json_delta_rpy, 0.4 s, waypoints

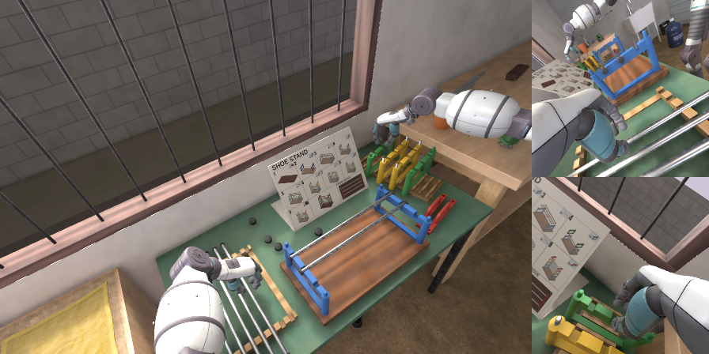R 853 -432 153, 3 1 -100, 98 19 3, 19, tips 22 38 153, 34 77 155, 9 78 155. L 665 374 56, 1 -3 -100, -1 100 -3, 18, tips 21 -39 153, 34 -77 155, 9 -77 154. Base. Camera 211 444 918, 68 -30 -67, -51 -85 -13

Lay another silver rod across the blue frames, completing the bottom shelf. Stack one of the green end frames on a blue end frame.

{"right": {"position": {"x": 1.0, "y": 0.7, "z": -23.6}, "rotation": {"roll": -0.4, "pitch": -0.3, "yaw": 0.5}, "thumb": {"thumb_x": 0.2, "thumb_y": 0.4, "thumb_z": -0.7}, "index": {"index_x": 0.0, "index_y": 0.4, "index_z": -0.4}, "middle": {"middle_x": 0.0, "middle_y": -0.1, "middle_z": 0.0}}, "left": {"position": {"x": 0.9, "y": -1.0, "z": -19.7}, "thumb": {"thumb_x": -0.1, "thumb_y": -0.1, "thumb_z": 0.0}, "middle": {"middle_x": 0.0, "middle_y": -0.3, "middle_z": -0.2}}, "base": {"forward": 0.0, "left": 0.1, "turn_left": 0.0}}
